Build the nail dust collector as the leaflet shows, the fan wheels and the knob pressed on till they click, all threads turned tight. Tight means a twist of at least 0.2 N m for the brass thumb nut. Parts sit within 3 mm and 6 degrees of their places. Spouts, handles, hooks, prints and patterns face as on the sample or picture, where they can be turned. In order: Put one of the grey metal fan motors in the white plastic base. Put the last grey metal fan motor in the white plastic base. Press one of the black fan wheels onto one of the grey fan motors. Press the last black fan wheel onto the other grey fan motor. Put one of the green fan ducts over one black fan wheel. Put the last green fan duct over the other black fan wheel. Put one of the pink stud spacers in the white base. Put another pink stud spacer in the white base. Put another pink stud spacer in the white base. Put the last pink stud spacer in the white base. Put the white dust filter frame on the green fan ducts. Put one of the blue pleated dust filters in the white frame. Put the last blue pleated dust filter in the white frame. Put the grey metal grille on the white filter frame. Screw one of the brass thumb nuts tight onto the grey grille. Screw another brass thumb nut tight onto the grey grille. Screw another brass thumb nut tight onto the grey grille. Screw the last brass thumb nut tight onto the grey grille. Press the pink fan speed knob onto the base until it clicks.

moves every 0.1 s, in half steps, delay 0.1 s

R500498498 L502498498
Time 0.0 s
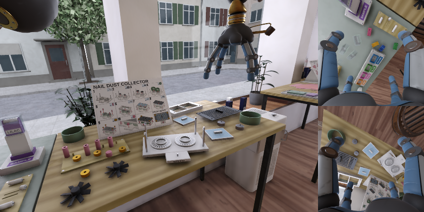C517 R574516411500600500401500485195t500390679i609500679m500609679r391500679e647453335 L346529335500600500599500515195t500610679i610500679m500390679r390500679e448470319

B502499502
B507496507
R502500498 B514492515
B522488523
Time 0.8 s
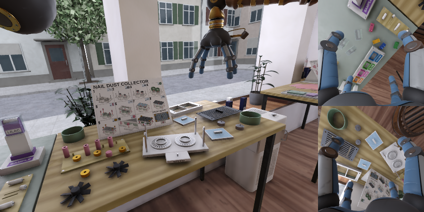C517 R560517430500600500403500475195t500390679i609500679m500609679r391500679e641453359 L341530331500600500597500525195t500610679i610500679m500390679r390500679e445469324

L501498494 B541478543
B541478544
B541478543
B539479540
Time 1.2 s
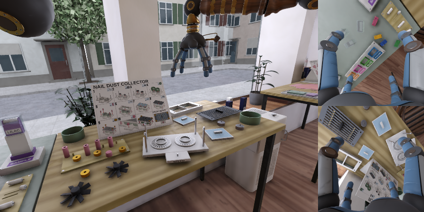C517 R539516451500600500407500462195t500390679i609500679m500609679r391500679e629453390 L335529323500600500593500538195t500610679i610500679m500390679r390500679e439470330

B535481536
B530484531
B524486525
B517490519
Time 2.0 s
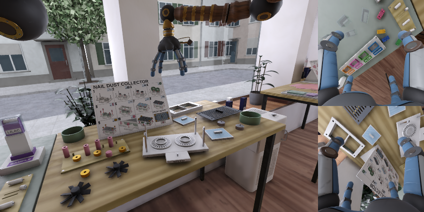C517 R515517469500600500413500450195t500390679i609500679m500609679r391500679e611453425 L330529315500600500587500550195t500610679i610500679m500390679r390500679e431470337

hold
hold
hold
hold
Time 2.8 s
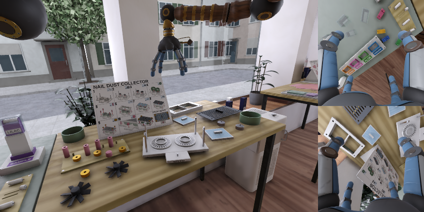C517 R515516469500600500413500450195t500390679i609500679m500609679r391500679e610453425 L330529315500600500587500550195t500610679i610500679m500390679r390500679e431470337

R501498498 L501502498
Re491504505 L501508498e497508501
Re493508505 L503514499e497516501
Re494512508 L503520499e497522501
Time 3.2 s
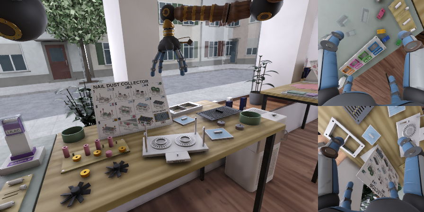C517 R515517469500600500413500450195t500390679i609500679m500609679r391500679e610453425 L330531315500600500587500550195t500610679i610500679m500390679r390500679e431470337

R503494499e494512508 L501524498e497524501
Re493518510 L501530498e497530501
Re493520510 L503532499e497534501
Re491520509 L503536499e498538499
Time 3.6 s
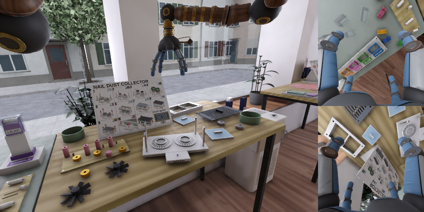C517 R515516469500600500413500450195t500390679i609500679m500609679r391500679e611456426 L330537315500600500587500550195t500610679i610500679m500390679r390500679e431476337

Re490518511 L501538498e498538499
R501498498e492520512 L501540498e497538501
Re490522511 L503540499e497540501
Re490522511 L503538499e499540502
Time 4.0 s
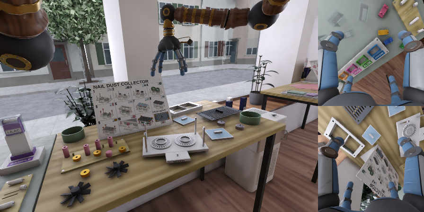C517 R515516469500600500413500450195t500390679i609500679m500609679r391500679e611461428 L330546315500600500587500550195t500610679i610500679m500390679r390500679e431485337

Re491520509 L502536496e497538501
Re491518509 L501534498e497534501
Re491516509 L501530498e498530499
R503500499e492514507 L503526499e498526499
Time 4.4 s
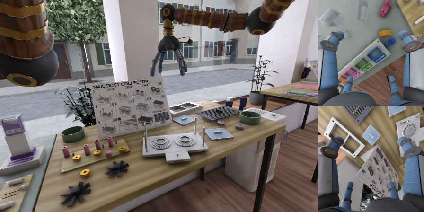C517 R515516469500600500413500450195t500390679i609500679m500609679r391500679e611466430 L330554315500600500587500550195t500610679i610500679m500390679r390500679e431494337

Re493510505 L504520497e498522499
Re491508505 L503516499e497516501
L501510498e497508501
hold
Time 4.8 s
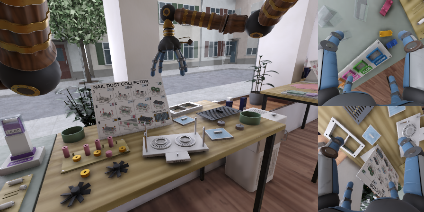C517 R515516469500600500413500450195t500390679i609500679m500609679r391500679e610469431 L330559315500600500587500550195t500610679i610500679m500390679r390500679e431499337

hold
hold
L509500509t500494500i494500500m500506500r506500500
L516500521t500489500i489500500m500511500r511500500
L527500535t500489500i488500500m500512500r512500500
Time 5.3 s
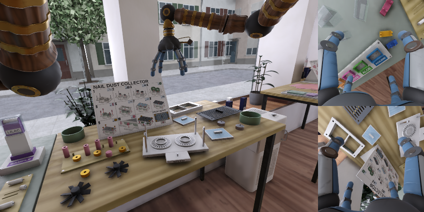C517 R515516469500600500413500450195t500390679i609500679m500609679r391500679e610469431 L330559316500600500587500550195t500608679i608500679m500392679r392500679e432500337

L535502548t500491500i489500500m500511500r511500500
L542502560t500494500i489500500m500511500r511500500
L546500565t500495500i489500500m500511500r511500500
L547502567t500495500i489500500m500511500r511500500
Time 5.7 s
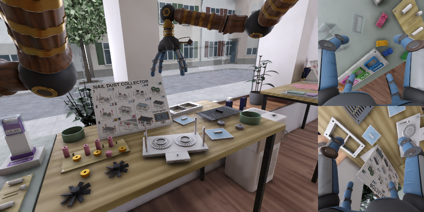C517 R515516469500600500413500450195t500390679i609500679m500609679r391500679e610469431 L337560326500600500587500550168t500595679i593500679m500407679r407500679e440501341

L547502567t500493500i489500500m500511500r511500500e547498527
L547502567t500492500i489500500m500511500r511500500
L547502567t500491500i488500500m500512500r512500500
L547502567t500491500i488500500m500512500r512500500
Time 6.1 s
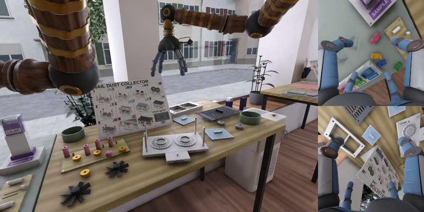C517 R516516469500600500413500450195t500390679i609500679m500609679r391500679e610469431 L348561342500600500587500550146t500587679i579500679m500421679r421500679e451502347

L547502567t500491500i488500500m500512500r512500500
L547504567t500491500i488500500m500512500r512500500
L547504567t500491500i488500500m500512500r512500500
L546502566t500490500i488500500m500512500r512500500e537488520
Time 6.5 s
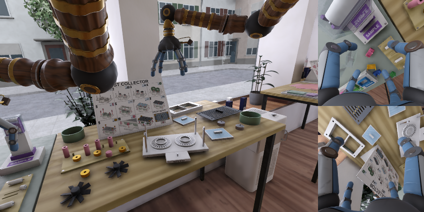C517 R516516469500600500413500450195t500390679i609500679m500609679r391500679e610469431 L357561355500600500587501550124t500577679i567500679m500433679r433500679e462503350

L547502567t500488500i488501500m500512500r512500500
L557504583t500488500i487507500m500513500r513500500
L567504600t500488500i488511501m500513500r513500500
L579504615t500487500i488515501m500513500r513500500
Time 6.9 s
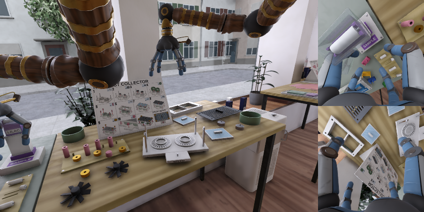C517 R513516467500600500414500450195t500390679i609500679m500609679r391500679e609469431 L363562365503600506581494558092t500561679i547485678m500449679r449500679e466499353

L508496506497500501500t500495500i510520502m500494500r494500500 B500500500
L509496504493504505500i517521501
Li520518500
Li518518501
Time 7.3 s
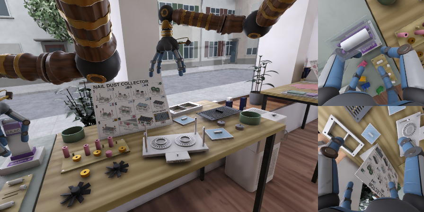C517 R514517469500600500414500450195t500390679i609500679m500609679r391500679e609469431 L364562368507599514574485566080t500552679i543488677m500452679r452500679e464497354

Li515521501
L506498510i513521501
L506498510i512521501
L505498509i511521502
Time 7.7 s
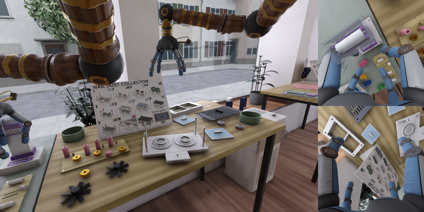C517 R513516468500600500414500450195t500390679i609500679m500609679r391500679e609469431 L364562366505599510576490564085t500553679i552491677m500448679r448500679e465498354

L504496509i511522502
L505496507i511520502
L505498507i511521501
L505498507i510522501
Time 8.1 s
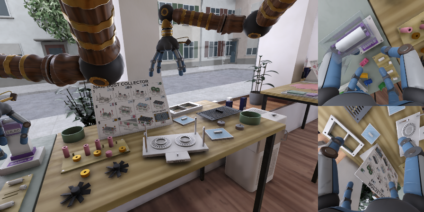C517 R513516468500600500414500450195t500390679i609500679m500609679r391500679e608469431 L363562365504600508576492564085t500553679i554495678m500448679r448500679e465499353

L505498507i509522500
L505496507i509522500
L505496507i508521500
Li507521500e496508491
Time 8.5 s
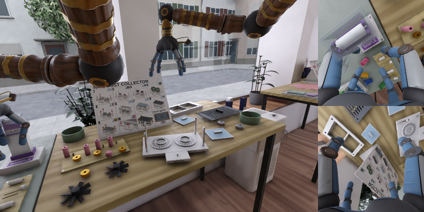C517 R513516468500600500414500450195t500390679i609500679m500609679r391500679e608469431 L363562364503600508577492564085t500553679i555499679m500448679r448500679e465499353

L506496510e493528474
Li506520499e490542462
Le486546455
Li506519499e485544454
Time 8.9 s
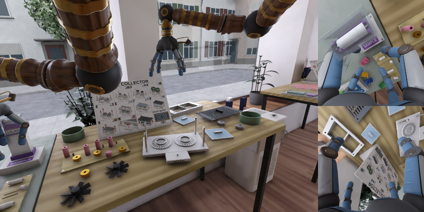C517 R513516468500600500414500450195t500390679i609500679m500609679r391500679e608469431 L363562364503600508576492564085t500553679i555500680m500448679r448500679e464504348

Li505519499e485540454
Le482536455
Le482532455
Li505519499e479530456
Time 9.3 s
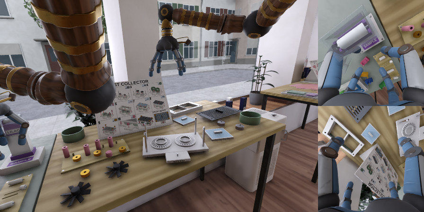C517 R513516468500600500414500450195t500390679i609500679m500609679r391500679e608469431 L363562364503600507576493564085t500553679i554501679m500448679r448500679e460513338

Le478526458
Li504518499e478524458
R503498499 Le479520461
Le478518463
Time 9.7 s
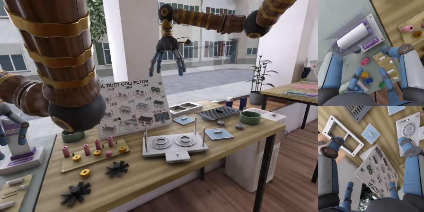C517 R513516468500600500414500450195t500390679i609500679m500609679r391500679e608469431 L363562364503600508576493564085t500553679i554501679m500448679r448500679e456519329

Li504518498e478516463
Le478514464
Le477512466
Li504517499e477510466
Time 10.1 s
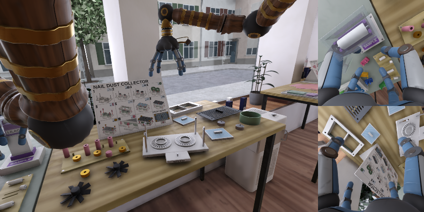C517 R513516468500600500414500450195t500390679i609500679m500609679r391500679e608469431 L363562364503600508576492564085t500553679i553501679m500448679r448500679e452523320

Le479508470
hold
hold
hold
